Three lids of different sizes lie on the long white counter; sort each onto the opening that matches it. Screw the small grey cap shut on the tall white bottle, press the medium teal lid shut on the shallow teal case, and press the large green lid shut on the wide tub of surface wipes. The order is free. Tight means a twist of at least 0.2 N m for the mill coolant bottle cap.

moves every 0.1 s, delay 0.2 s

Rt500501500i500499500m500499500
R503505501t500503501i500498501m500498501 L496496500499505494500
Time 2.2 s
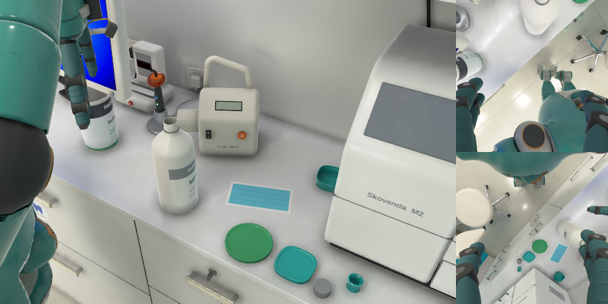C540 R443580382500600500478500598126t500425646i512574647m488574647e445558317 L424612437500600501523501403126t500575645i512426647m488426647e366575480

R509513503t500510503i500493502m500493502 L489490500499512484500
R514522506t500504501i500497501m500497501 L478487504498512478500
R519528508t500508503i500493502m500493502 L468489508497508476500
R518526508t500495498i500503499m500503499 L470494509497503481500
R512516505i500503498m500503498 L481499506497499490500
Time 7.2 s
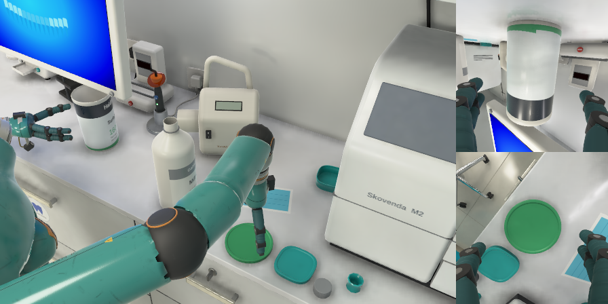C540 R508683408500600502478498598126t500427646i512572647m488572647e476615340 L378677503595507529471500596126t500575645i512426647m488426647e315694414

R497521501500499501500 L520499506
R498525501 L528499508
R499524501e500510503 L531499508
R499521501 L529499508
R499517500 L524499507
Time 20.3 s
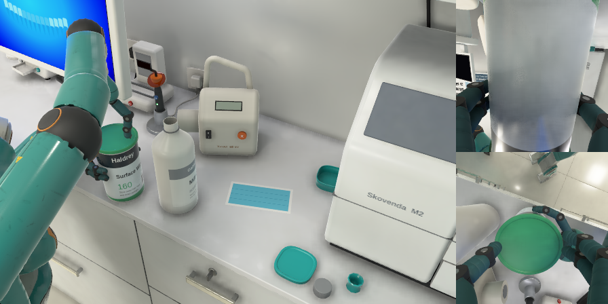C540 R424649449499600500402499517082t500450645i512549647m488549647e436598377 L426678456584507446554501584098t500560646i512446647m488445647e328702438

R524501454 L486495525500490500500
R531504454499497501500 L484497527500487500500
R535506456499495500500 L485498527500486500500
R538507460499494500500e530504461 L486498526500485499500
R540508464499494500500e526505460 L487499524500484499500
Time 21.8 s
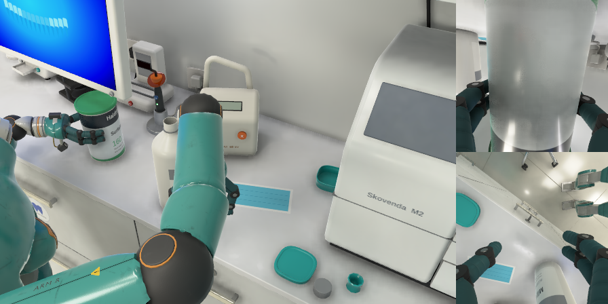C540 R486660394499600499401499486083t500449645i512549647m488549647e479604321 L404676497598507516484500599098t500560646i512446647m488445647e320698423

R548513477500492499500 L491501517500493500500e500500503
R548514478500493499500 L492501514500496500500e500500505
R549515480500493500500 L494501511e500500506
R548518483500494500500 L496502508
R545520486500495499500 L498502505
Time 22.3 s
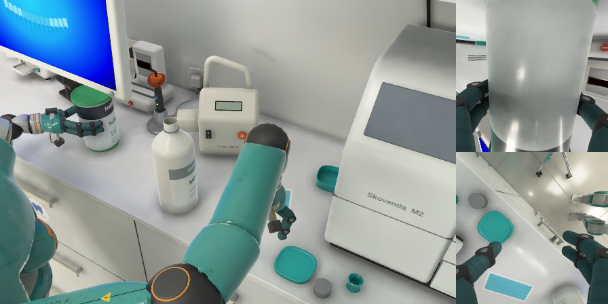C540 R513667382498600499404498473083t500449645i512549647m488549647e482611314 L399677507595507529471500596098t500560646i512446647m488445647e320698423

R541520490500495499500
R536519493500496499500
R530517496
R523514499
R516511500
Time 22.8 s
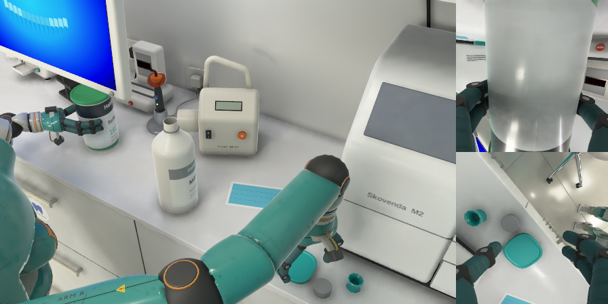C540 R535677375498600499407497464083t500449645i512549647m488549647e482620323 L399677509595507529471500596097t500560646i512445647m488445647e320698424

R509505500
hold
hold
hold
R500500501
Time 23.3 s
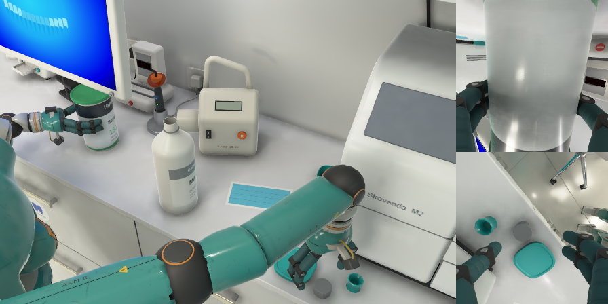C540 R541681375498600499407498464083t500449645i512549647m488549647e480625335 L399677509595507529471500596097t500560646i512445647m488445647e320698424

hold
Lt500481501i500514500m500515500
Lt500501500i500500501m500500501
Lt500502500i500499500m500499500
Lt500503500i500498500m500498500
Lt500503500i500498500m500498500
Lt500507500i500493500m500493500
Lt500512500i500484500m500484500
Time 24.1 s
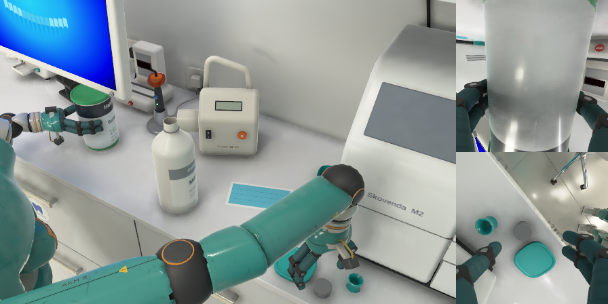C540 R541681375498600499407498464083t500449645i512549647m488549647e480625335 L398677509595507529471500596104t500562646i512442647m488441647e320698424

Lt500508501i500489501m500486500
Lt500506500i500492500m500492500
Lm500499500
hold
hold
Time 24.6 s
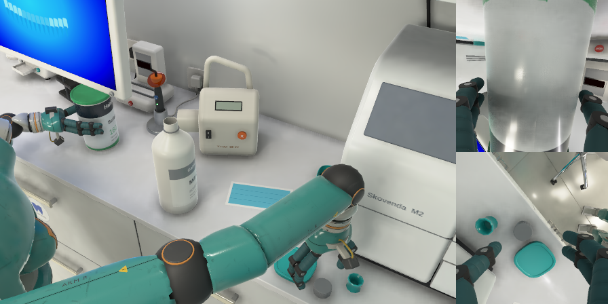C540 R541681375498600499407498464083t500449645i512549647m488549647e480625335 L398677509595507529471500596126t500574646i512427647m488425647e320698424

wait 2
Le492494500
Le480483502
L499500500e472475504
Le471473506
Le473472507
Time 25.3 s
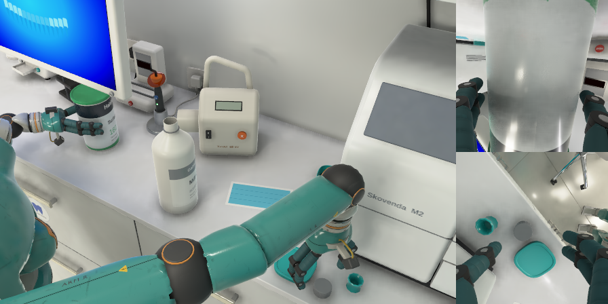C540 R541681375498600499407498464083t500449645i512549647m488549647e479624335 L399677509595507529471500596126t500575646i512426647m488426647e316695425

Le476472508
Le478472508
L499500500e482474509
L497500499e486478506
L490500497499499500500
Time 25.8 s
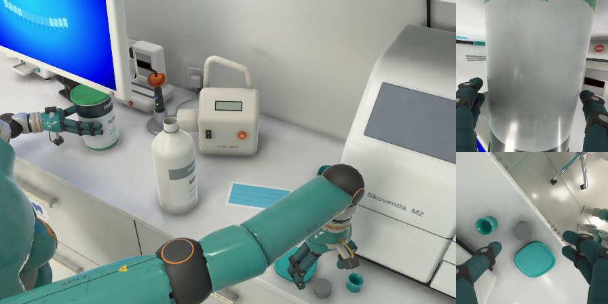C540 R541681375498600499407498464083t500449645i512549647m488549647e479624335 L399677509595507529471500596126t500575646i512426647m488426647e302679429

L482500495
L473499492500500500500
L467499486501502500500
L467498476501505500500
L471497466500509500500
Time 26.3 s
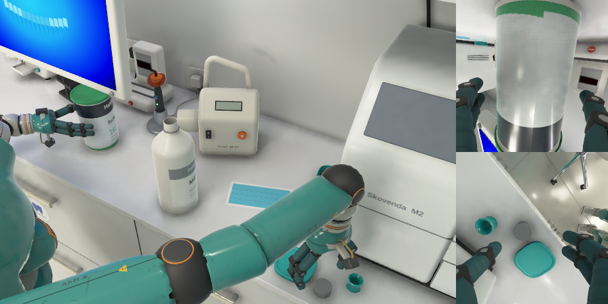C540 R541681375498600499407498464083t500449645i512549647m488549647e479624335 L391677507595507530470501595126t500575646i512426647m488426647e297673424

L479496457500513500500
L491496452500517500500
L504496450500520500500
L517496454500520499500
L530496462500519499500
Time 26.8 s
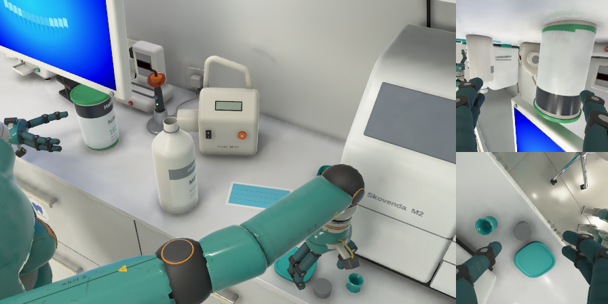C540 R541681375498600499407498464083t500449645i512549647m488549647e479624335 L378675486599508511489500599126t500575646i512426647m488426647e296667409

L540497470500518500500
L546499477500515500500e503514534
L550500482500512500500
L551500486500509500500
L551501487500508500500
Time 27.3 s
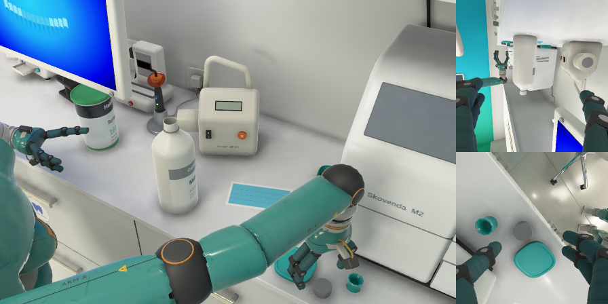C540 R541681375498600499407498464083t500449645i512549647m488549647e479624335 L395674466597507478522501598126t500575646i512426647m488426647e295669417

L551502488500507500500
L550502489500506500500
L547502490500505500500
L544502491500503501500
L537502492500502501500e526509535
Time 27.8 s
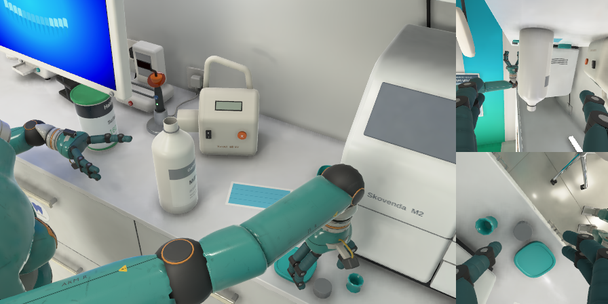C540 R541681375498600499407498464083t500449645i512549647m488549647e479624335 L423675459593506463537500593126t500575646i512426647m488426647e304679444

L530502493500502500500
L523502494
L516501495
L507500498
hold
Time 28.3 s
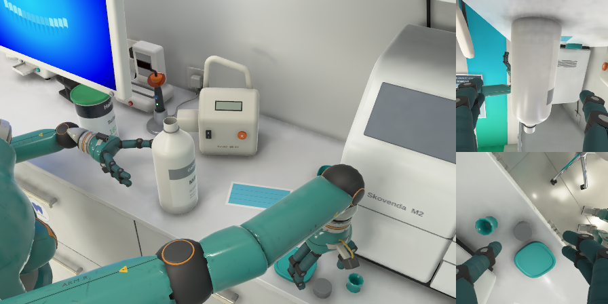C540 R541681375498600499407498464083t500449645i512549647m488549647e480624335 L443676454591506458542500591126t500575646i512426647m488426647e318684462

hold
R501510501t500503500i500498500m500498500 L509500496500502500500
R503520502t500505500i500497500m500497500 L519500492500503500500
R504525502500500499500t500515499i500489500m500489500 L526501489500504501500
R502524501t500502500i500497500m500497500 L528501488501505501500
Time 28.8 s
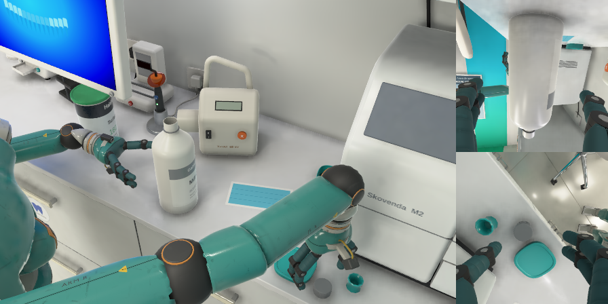C540 R541683375499600499407498464082t500450645i512549647m488549647e479625335 L446676453590507457543500590126t500575646i512426647m488426647e321684465

R501521500t500513499i500489499m500489499 L526500488501504500500
R501517501t500495500i500502500m500502500e491512522 L522500490500503500500
R500513501t500495500i500503500m500503500e489509523 L516500493500502500500
R499509500e494506512 L511500496500501500500
R500505498e499505504 L506500497500501500500
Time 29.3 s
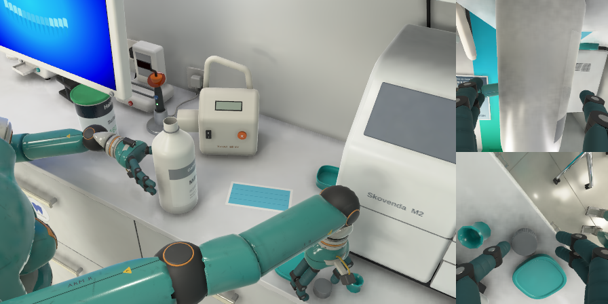C540 R543695376499600500407499464060t500462645i512540646m488539646e477633342 L460677446587507451549500587126t500575646i512426647m488426647e336685477

Re501502501
hold
hold
Rt500505500i500495500m500496500e502499495 Lt500496500i500504500m500504500
Rt500512500i500488500m500488500 Lt500488500i500512500m500512500
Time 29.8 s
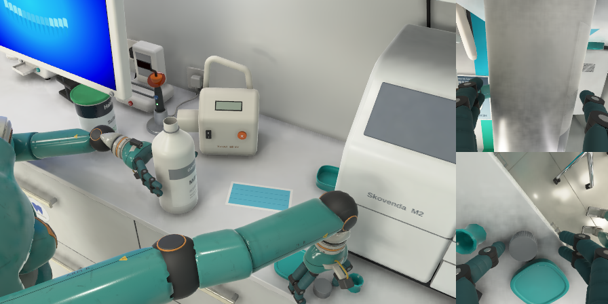C540 R542697376499600499407499464073t500454645i512544646m488544646e475634345 L463676445586507450550500586126t500575646i512426647m488426647e340685479

Rt500512500i500488500m500488500
Rt500512500i500488500m500488500 Lt500490499i500510499m500511499
Rt500512500i500488500m500488500 Lt500493499i500510499m500511499
Rt500512500i500488500m500488500 Lt500494500i500511500m500511500
Rt500503500i500498500m500497500 Lt500494500i500512500m500512500
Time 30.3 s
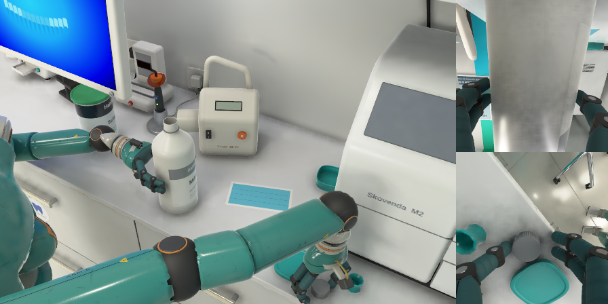C540 R542697376499600499407499464049t500466645i512533646m488533647e476634343 L463677445586507450550500586107t500563646i512439647m488439647e340685479

Rt500513496i500490497m500490497 Lt500493500i500511500m500506500
Rt500523490i500482494m500482494 Lt500503500i500501500m500501500
Rt500530486i500476491m500476491 Lt500489502i500508501m500509501
Rm500476491 Lt500475501i500518500m500520500
Rt500529487i500477492m500476491 Lt500463498i500526498m500527498
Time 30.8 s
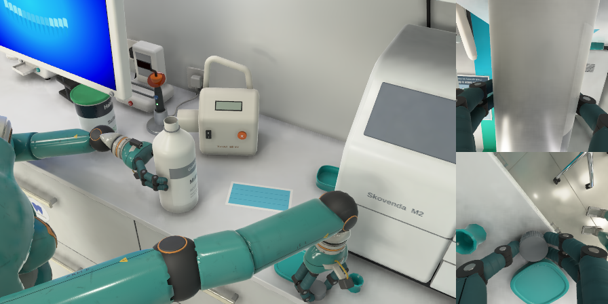C540 R542697376499600499407499464029t500477645i512523646m488524646e476634343 L463677445586507450550500586093t500559645i512449647m488449646e340685479

Rt500528487 Lt500466498
Lt500464496i500530496m500531496
hold
Li500530496
hold
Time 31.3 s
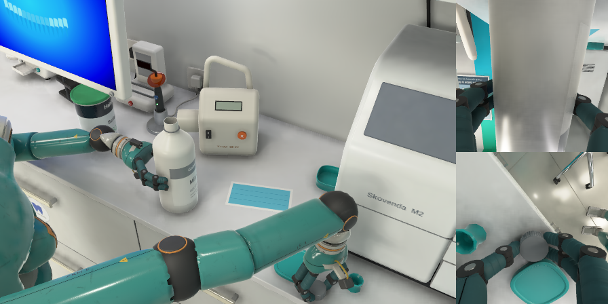C540 R542697376499600499407499464028t500478644i512523646m488523646e476634343 L463677445586507450550500586086t500554646i512451647m488450647e340685479

R500498500 L500500499
R499491501e507491485 L500500496
R496483503e512483474 L500499493500501500500
R491474506500499500500 L500498492
R484469511500498501500 L500498492500502500500
R477463517500496500500 L499499492
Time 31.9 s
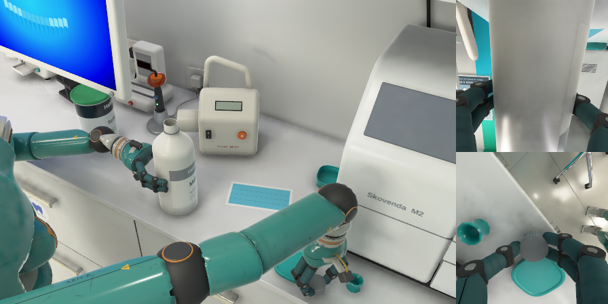C540 R541692377500600499407499464027t500479644i512522646m488523646e478630338 L463676443586507449551500586086t500553646i512451647m488450647e340684479

R471462521500493500500 L500500492500502500500
R468462523500491501500i500476490m500476491 L500500492500502500500
R467464525500490501500 L500500492500502500500
R467465525500489501500e494476505 L500501493500502500500
R467465525500489501500 L500501492500502500500
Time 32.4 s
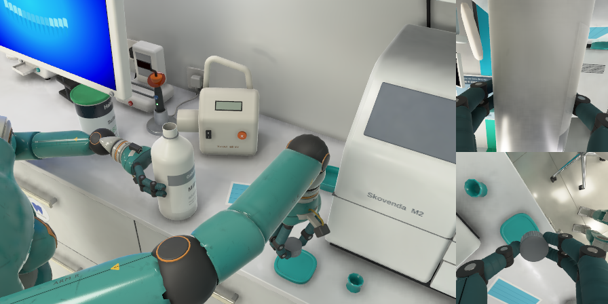C540 R527672387500600499412499453027t500479644i512523646m488523646e480616330 L463676439584507446554500584086t500553646i512451647m488450647e341684480

R467465525500489501500 L500501493
R466465525500488501500 L500501494500501500500
R466465525500487500500e488477514 L500501496
R467464526500487500500e484477518
R467465526500487501500e482479521
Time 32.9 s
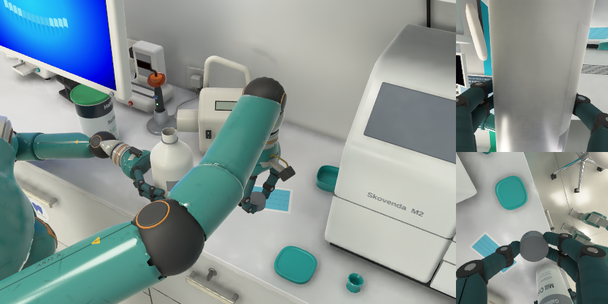C540 R508652401500600499424499435027t500479644i512523646m488523646e476605334 L463677435583507444556500583086t500553646i512451647m488450647e343684481

R465467526500488501500
R464468527500488500500
R462475529500489500500
R460481531500489500500
R459487532500490500500
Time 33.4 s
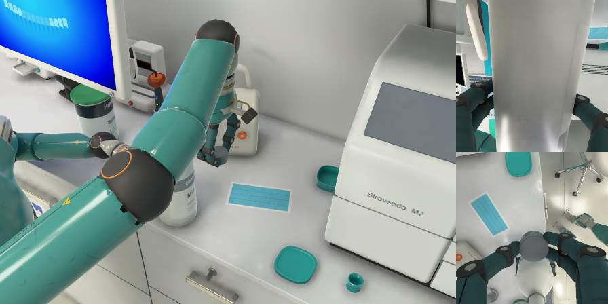C540 R489634415500600498442499419027t500479644i512523646m488523646e466594346 L463677435582507444556500583086t500553646i512451647m488450647e343684481

R460493531500491501500
R463498529500493500500
R469501524501495500500e480498520
R474501520501497500500
R481501515
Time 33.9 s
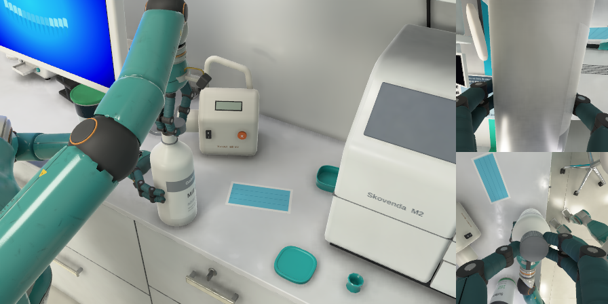C540 R467629432500600498456498410027t500479644i512523646m488523646e453592361 L463677435582507444556500583086t500553646i512451647m488450647e343684481

R486501511
R493501506
hold
hold
hold
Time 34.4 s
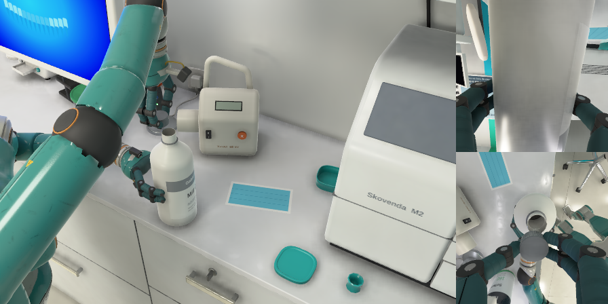C540 R459630438500600499458499409027t500479644i512523646m488523646e446592368 L463677435582507444556500583086t500553646i512451647m488450647e343684481

R507500494501500502500
R512500488501500504500
R513502489502500505500
R510505493502500504500
R506506497501500503500
R503506499501500503500
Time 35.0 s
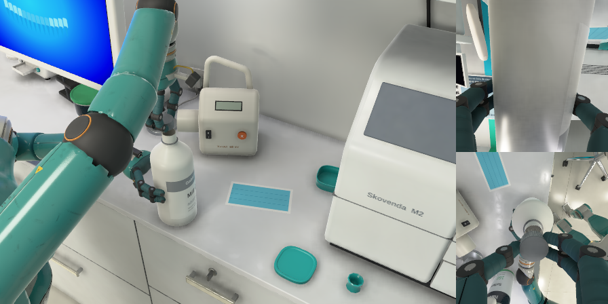C540 R463630434495600501458499409027t500479644i512523646m488523646e452592363 L463677435582507444556500583086t500553646i512451647m488450647e343684481

R501505500
R500504500500500500500
R499504501499500498500
R499504501498500497500
R498504501498500496500
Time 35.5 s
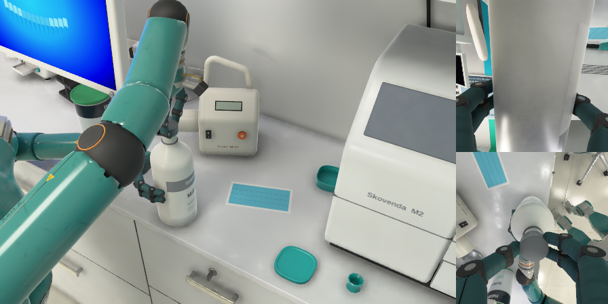C540 R464633434492600502458498409027t500479644i512523646m488523646e455594361 L463677435582507444556500583086t500553646i512451647m488450647e343684481

R499506501498500496500t500527488
R500507501499500496500
R499506500499500497500
R500504500
hold
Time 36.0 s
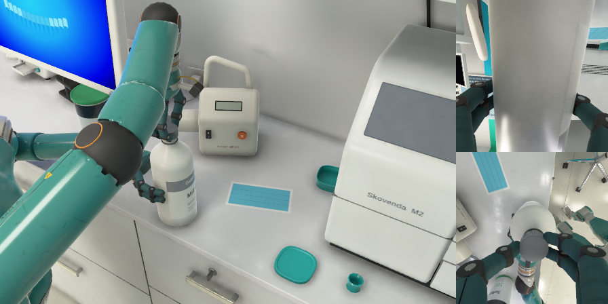C540 R464636434498600499458499409027t500478644i512522646m488523646e454594362 L463677435582507444556500583086t500553646i512450647m488450647e343684481

hold
R501501500500523500500e498495499
R501501500500545500500
R501501499501553500500
R501501499501554500500e502494495
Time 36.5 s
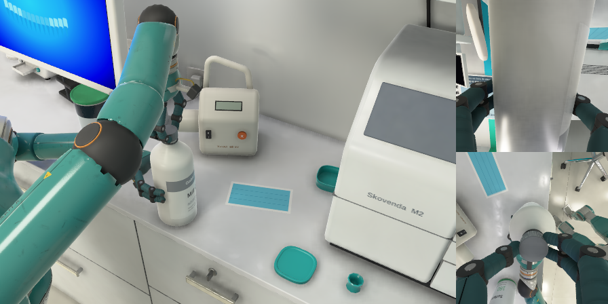C540 R464637434499600498446498416027t500478644i512522646m488523646e454594362 L463677435582507444556500583086t500553646i512451647m488450647e343684481

R501501499500553500500
R501501500500554500500
R501501499500554500500e499493496
R500501499500554499500
R500501499500553499500
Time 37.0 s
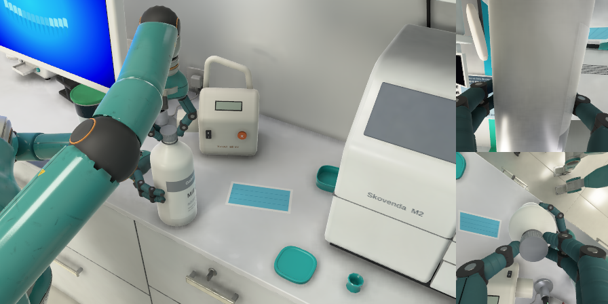C540 R464637433498600500400498501027t500478644i512522646m488523646e454591360 L463677435582507444556500583086t500553646i512451647m488450647e343684481

R500501500500553500500e497493497
R500501500500554500500
R499501500500553500500e495491498
R500501500500554500500
R500501500500554500500
